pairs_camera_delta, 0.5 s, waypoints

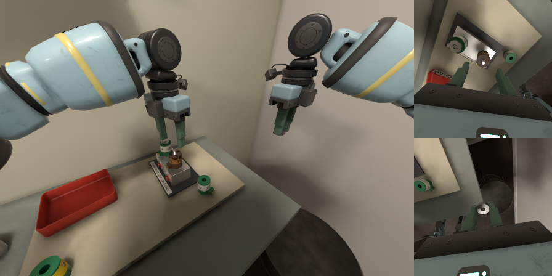R 211 -26 389, 0 86 51, 83 -29 48, 25. L -98 2 387, 0 87 50, 83 28 -49, 60. Base. Camera 364, 0 -86 -51

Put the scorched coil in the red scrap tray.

R: position x=+0 y=+0 z=+0 grip=-10 | L: position x=+2 y=+51 z=+32 | base forward=+0 left=+0 turn_left=+0.0
